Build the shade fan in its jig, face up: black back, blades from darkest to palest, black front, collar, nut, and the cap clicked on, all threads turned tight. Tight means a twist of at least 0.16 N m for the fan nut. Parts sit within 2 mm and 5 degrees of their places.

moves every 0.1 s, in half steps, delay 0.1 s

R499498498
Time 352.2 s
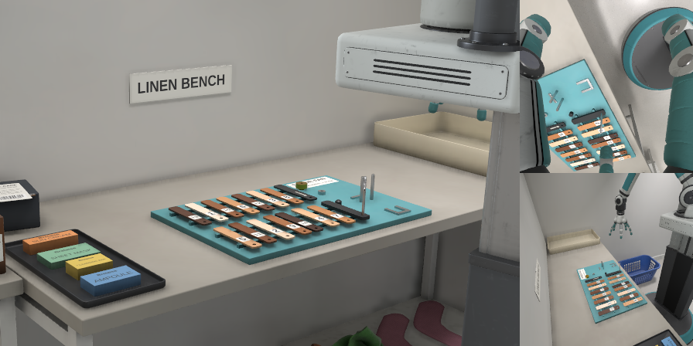C515 R614581695500600500438500421158t500410647i585472647m553573647r447573647l415472647e597435639

Ri502499499l498499499
Ri510497495l490497495
Ri519494489l481494489
Ri518494489l482494489
Ri516495489l484495489
Ri512496490l488496490
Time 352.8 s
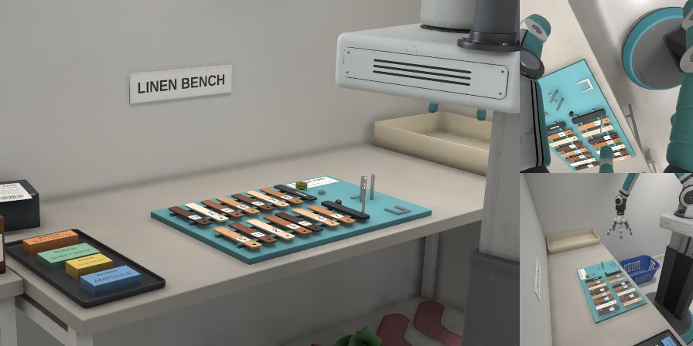C515 R614581695500600500438500421158t500410647i604466636m553573647r447573647l396466636e597435639

hold
Ri505499496l495499496
hold
R483500498500502500500t500504500i501500500m498497500r502497500l499500500
R456498498500504500500t500507500m496494500r504494500
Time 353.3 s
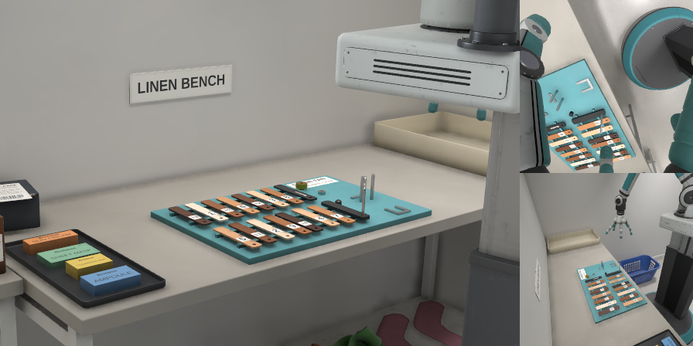C515 R613581695500600500438500422158t500410647i613464629m553573647r447573647l387464629e597435639

R425498497500504500500t500510500m494492500r506492500
R402498497500504500500t500511500m494491500r506491500
R389498496500506500500t500509500m494491500r506491500
R386498496500506500500t500507500m494491500r506491500
R386500496501504502500t500505500m493491500r507491500
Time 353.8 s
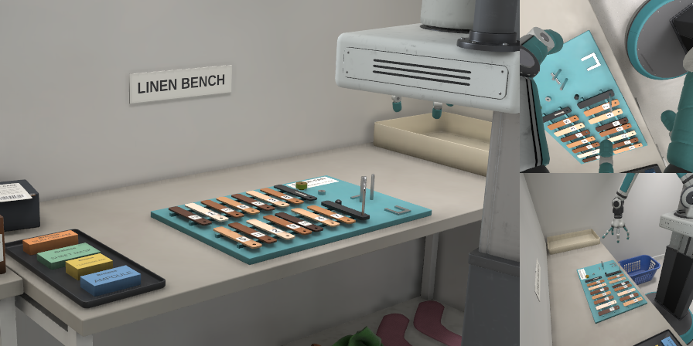C515 R589581694501600500434500425134t500425647i613464629m544560647r456560647l387464629e586433639

R389500496501504502500t500505500m493491500r507491500
R389504496501506502500t500506500m493491500r507491500
R389512496498506501500t500507500m493491500r507491500
R405534497498504501500t500508500m493491500r507491500
R423564498501504502500t500508500m493491500r507491500
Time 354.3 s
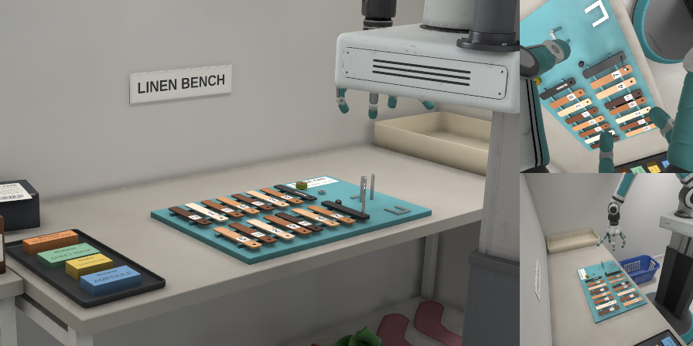C515 R559583694501600500431500428106t500434647i613464629m534547647r466547647l387464629e571434640

R452588499501506502500t500509500m493490500r507490500
R479598499501506502500t500509500m493490500r507490500
R496598498501506502500t500508500m493490500r507490500
R503590498501504502500t500509500m493490500r507490500
R503580498501504502500t500510500m493490500r507490500
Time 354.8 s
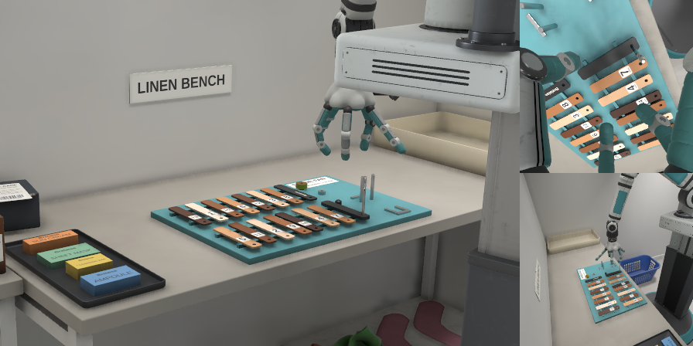C515 R550610694501600500427500432072t500448647i613464629m523532647r477532647l387464629e560453657

R502572499501506502500t500511500m493490500r507490500
R502562499500506500500t500511499m493490499r507490499
R502554499500506500500t500511499m496495499r504495499
R500544497t500512500m497496500r503496500
R500534497501504502500t500512500m498498500r502498500
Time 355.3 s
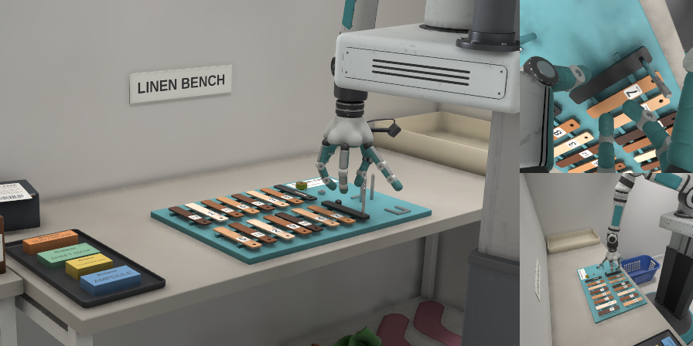C515 R550627694500600499424500435043t500465646i613464629m515521647r485521647l387464629e558468665

R502524499t500511500
R502516499502502499500t500504498m496495498r504495498
R502510499t500511494i497501503m493490494r507490494l503501503
Rt500502500i500499500m501500500r499500500l500499500
Rt500504499i499500500m499498499r501498499l501500500
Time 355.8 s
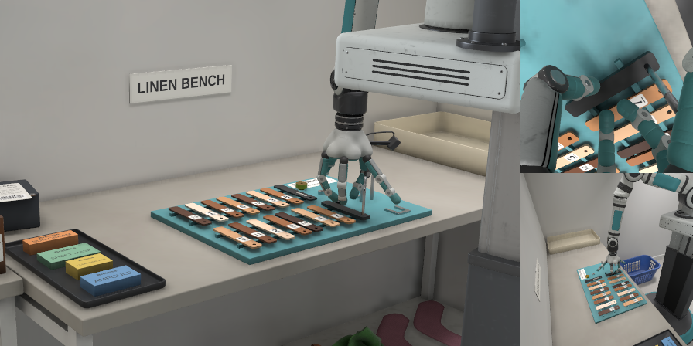C515 R550632694500600500423500437023t500478643i612464630m510515644r490515644l388464630e558471666

Rt500507498i498501502m497496498r503496498l502501502
R500498497t500497502i502500498m502503502r498503502l499500498
Rt500496503l496499496
Rl496499496
R500496497m502503501r498503501
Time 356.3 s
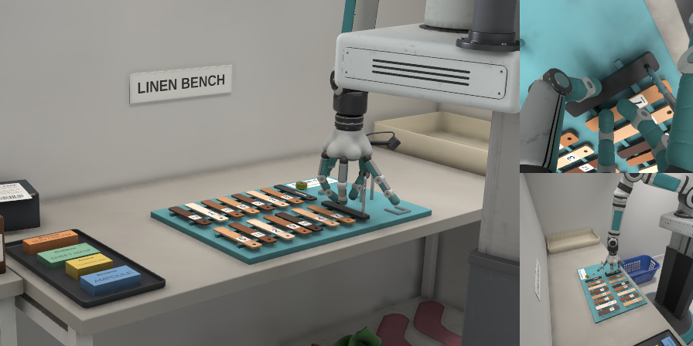C515 R550632694500600500423500437029t500476646i610465632m513518646r487518646l390465632e558471666

R502496496l496499496
hold
hold
R500500500
R500512500
R500522503i504498496
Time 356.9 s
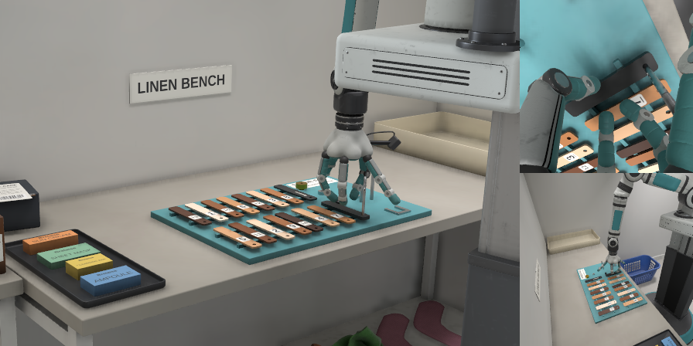C515 R550632694500600500423500437031t500476647i610465632m514519646r486519646l390465632e557472666

R501526502
R502522499i503499497
R500512497i501500499
R500502500501502502500
hold
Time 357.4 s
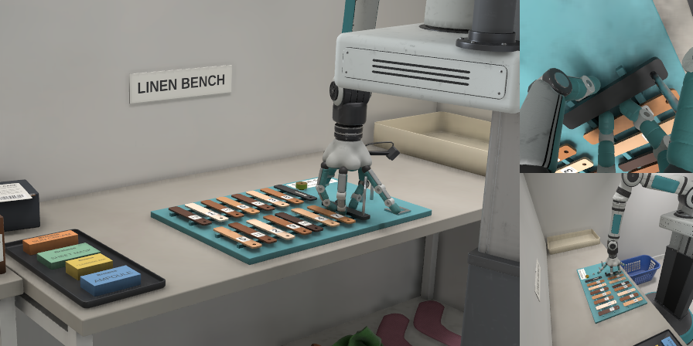C515 R550638694500600500423500437032t500476647i612464630m514519646r486519646l390465632e557477668

hold
Rt500502500m499499500r501499500l497499497
Rt500505500m497496500r503496500
Rt500505500
Rt500505500m497496500r503496500
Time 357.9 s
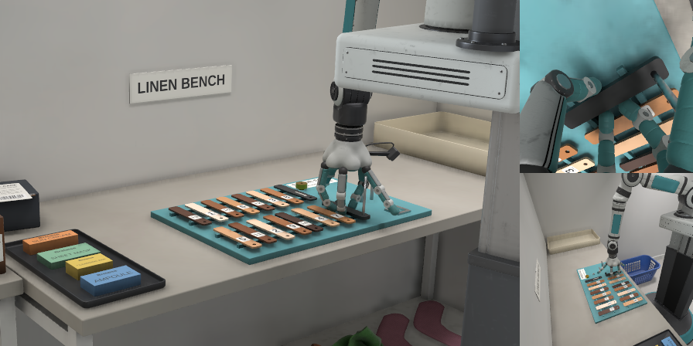C515 R550638694500600500422500437026t500479647i611464631m512517647r488517647l390465632e557477668

Rt500502499m500499499r500499499
Rt500506497i501500499m498496498r502497498l498499498
Rt500509495i498501502m496493496r504494496l501500501
Rt500512494i494502505m494491495r506492495l505501504
R500494497t500511494i493502506l507502505
R500474497i493502506r505492496l507502505
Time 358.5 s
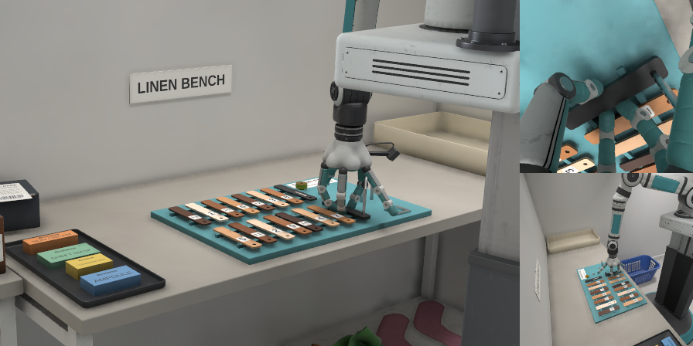C515 R550637694500600500422500437023t500481646i607466635m511516646r489516646l394466636e557476668

R503452500i494502505r504492496l506502505
R512434509l506502504
R525432519l506502504
R546450540
R565474559i499500500l504501502
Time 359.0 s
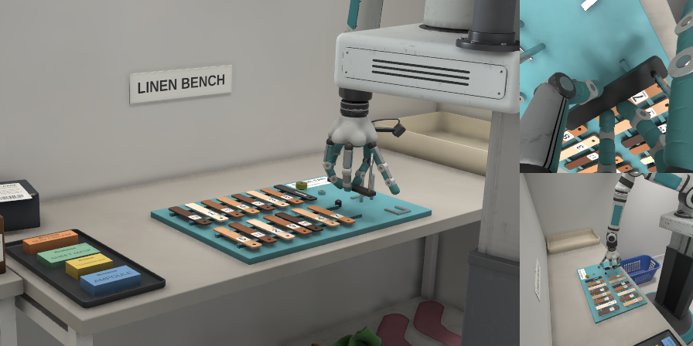C515 R555623699500600501422500437023t500481646i600468640m511516646r489516646l403469641e563465664

R572490565
R569498561l504501502
R550504542l504501502
R531510524
R514508509
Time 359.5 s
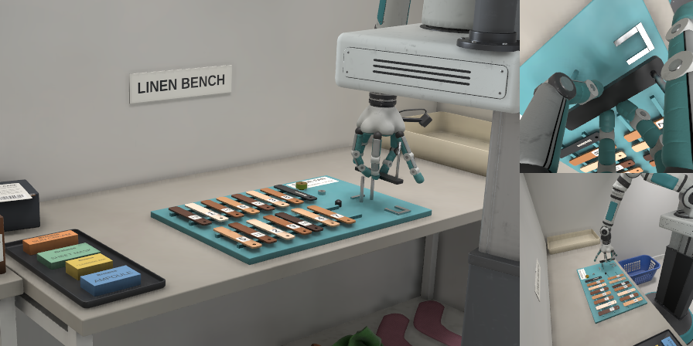C515 R570623712500600500422500437023t500481646i595469643m511516646r489516646l408470644e573468668

Rm496491495r503491496l503501501
hold
hold
R500504497
R500510497500498500500
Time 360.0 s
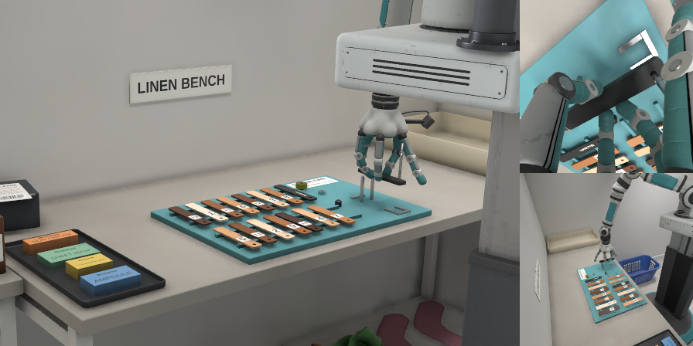C515 R571624713500600500422500437023t500481646i595469643m511516646r489515646l411471645e574469668

R500516497
R500520497
R500532497
R500542497
R500542497
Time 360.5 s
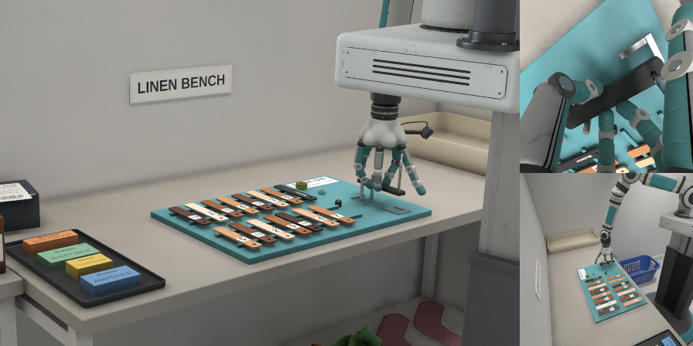C515 R571633713500600500423500437023t500480646i595469643m511516646r489515646l411471645e574477671

R502536499500500500500
R502520499
hold
hold
hold
R499498496505498504500
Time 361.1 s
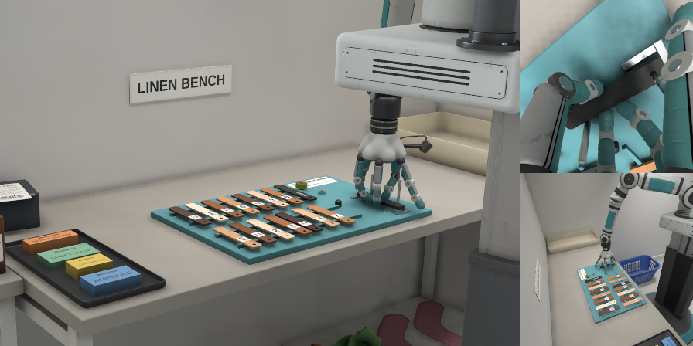C515 R571638713500600500423500437023t500480646i595469643m511516646r489515646l411471645e574482672

R499498496506498505500
R502498496505498504500m497491496
R500500497
R500502497
R502502499
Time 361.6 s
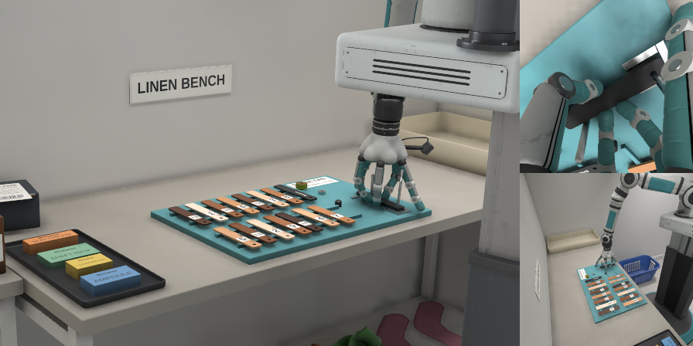C515 R571638713497600503424500435022t500480646i595469643m511516646r489515646l411471645e575481672

R502502499
R502500496
hold
R500498497
hold
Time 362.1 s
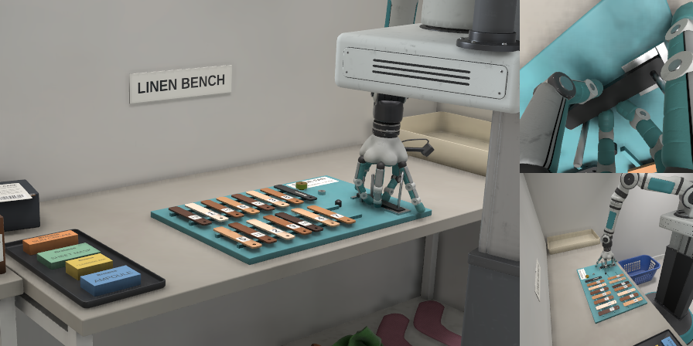C515 R571639713497600503424500435023t500480646i595469643m511516646r489515646l411471645e575482673

hold
Rt500509496i504499497m498493497r503494497
Rt500503499i501500499m499498499r501498499
Rt500499500i501500500m500501500r500501500
Rr499501500
Rm501501500
Rt500499500r499501500
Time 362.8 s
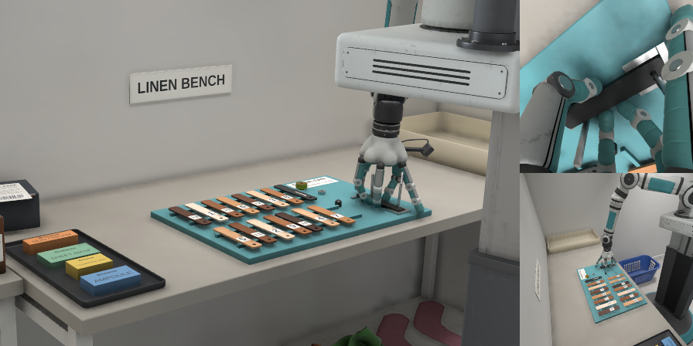C515 R571639713497600503424500435025t500479647i594470644m511517646r488517646l411471645e575482673

Rt500497500i504499498m503502500r498502500l496499498
Rt500495500i503499498m504504500r497503500
Rm503503500
Rt500498500i507497495l490497494
Ri512496491r499502500l488496492
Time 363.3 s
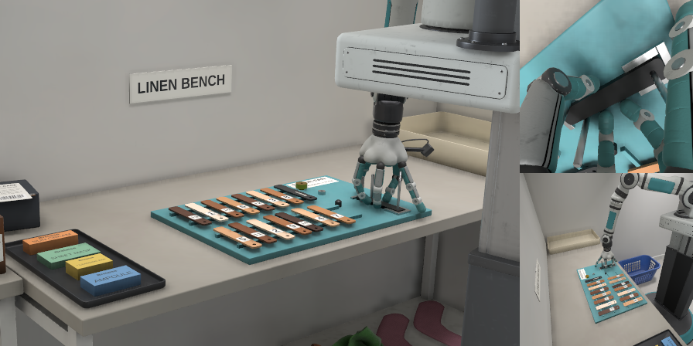C515 R571639713497600503424500435034t500474647i596469643m515520646r486519646l408470643e575482673

Ri510496492l487496492
Rl490497493
Ri504499497l493498495
Ri505499496l493498494
R500496497t500503499i509497492m499499500r501499500
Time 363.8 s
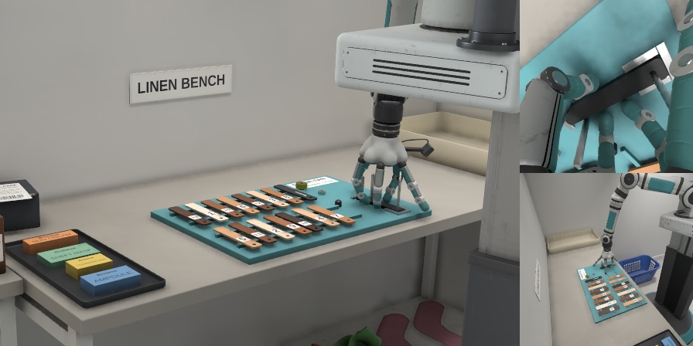C515 R571639713497600503424500435036t500474647i604466637m515520646r485521646l392465633e575482673

R500490497t500502499r501500500
R500480497500502500500t500506498i505498496m497497499r502497499l500499500
R500470497500504500500t500501500i504499496m499499500r500499500l499499499
R499464498500508500500
R496456498500520500500t500503499i500500499m498497499r502497499l502501502
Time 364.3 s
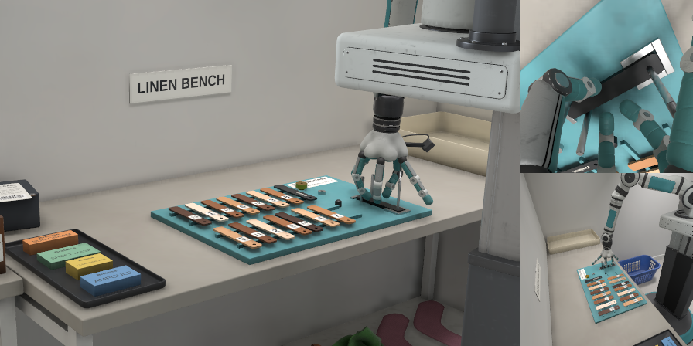C515 R571634712497600503422500437030t500478646i611464631m513519646r486519646l388463630e575477671

R494452495497532500500t500499500i501500499m501500500r500501500l499500500
R484454495497538500500t500503499i500500501m498497499r502498499l501501501
R471462492499538498500t500498501i502499499m501501501r500500501l499500499
R457476490499538498500r500500501l499500499
R450490488497538500500
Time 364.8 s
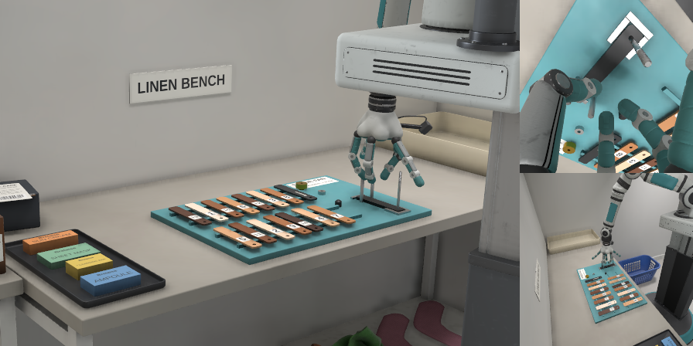C515 R566623712499600503407500464028t500478646i613463629m513517646r487518646l390464632e570468667

R449498489498538501500
R452502489498538501500
R454510490498538501500
R460518493499538498500
R468524494499538498500
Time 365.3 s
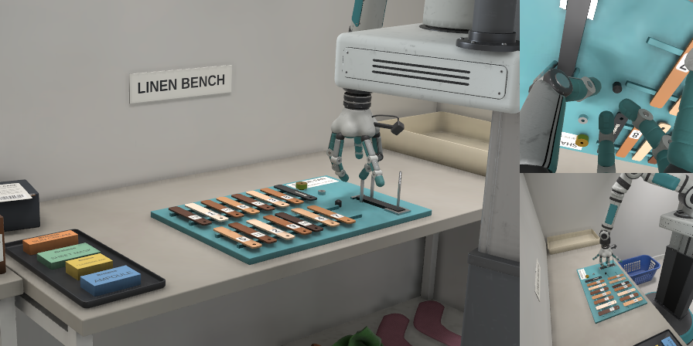C515 R554624709499600501400499496030t500477646i613463629m513518647r486519647l389464631e563469666

R478524497498536501500
R488518497498526501500
R494512499500516500500
R498506497
hold
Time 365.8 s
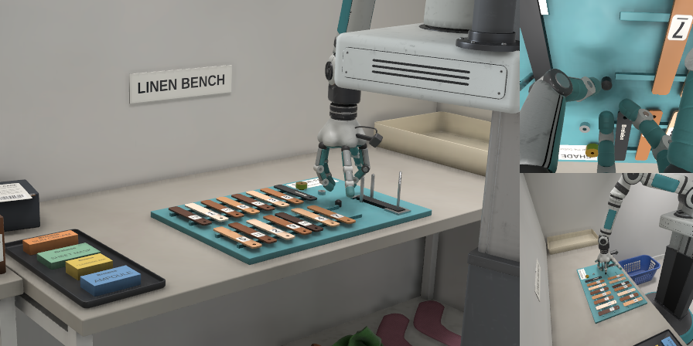C515 R548630709500600500403500524030t500477646i613463629m513518647r486519647l389464631e559475668

hold
hold
R503514500m499500500l499499498
R503528500t500503499i499501501m498497499r502497499l499500499
R500528500t500501500i500501500m499499500r501499500l498499498
